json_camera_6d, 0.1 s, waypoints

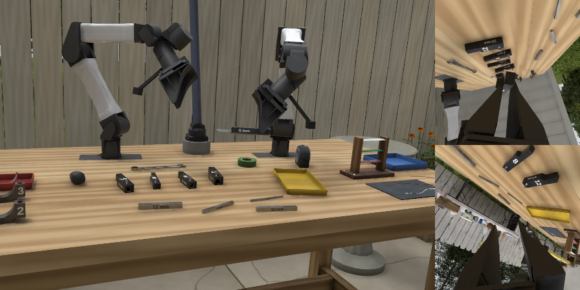R -122 -122 1222, 45 79 -42, 25 34 91, 32. L 127 -42 1188, -70 69 -15, 9 -13 -99, 12. Camera 360, 5 -98 -21
{"right": {"position": [-0.122, -0.122, 1.222], "rotation": [-0.858, 0.512, 0.049, 0.254, 0.339, 0.906], "gripper": 0.032}, "left": {"position": [0.127, -0.042, 1.188], "rotation": [0.707, 0.707, -0.034, 0.086, -0.133, -0.987], "gripper": 0.012}}

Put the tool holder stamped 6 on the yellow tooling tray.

{"right": {"position": [-0.123, -0.121, 1.223], "rotation": [-0.862, 0.506, 0.044, 0.248, 0.345, 0.905], "gripper": 0.031}, "left": {"position": [0.144, -0.036, 1.199], "rotation": [0.713, 0.688, 0.138, 0.253, -0.068, -0.965], "gripper": 0.002}}
